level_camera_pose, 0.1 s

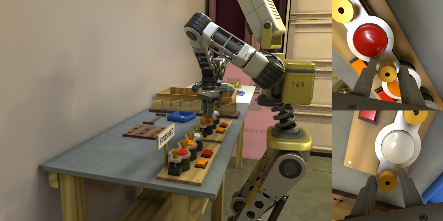R 256 324 1539, 0 100 0, -97 0 -24, 34. L 193 329 1358, 0 100 0, -44 0 90, 35. Base. Camera 417, 0 22 97, 100 0 0
R564581635500600500403500476034 L548582590500600500456500590035 B500500500

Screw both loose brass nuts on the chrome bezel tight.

R564581635500600500416500446034 L548582590500600500430500571035
